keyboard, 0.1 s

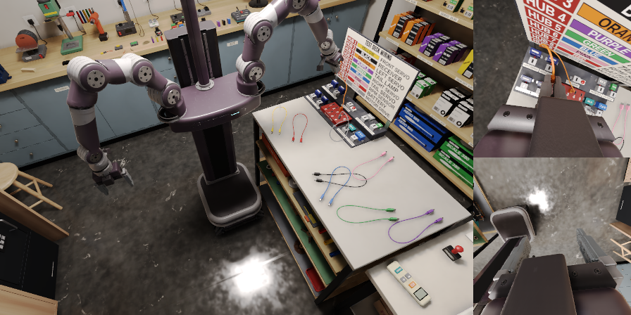R -563 857 564, 0 100 0, -93 0 -37, 94. L 453 760 1162, 46 86 23, 54 -7 -84, 8. Base. Camera 978, -6 78 63, 100 8 0

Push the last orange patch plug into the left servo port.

L> d3 f12 w19 i2 e3 l2 x8
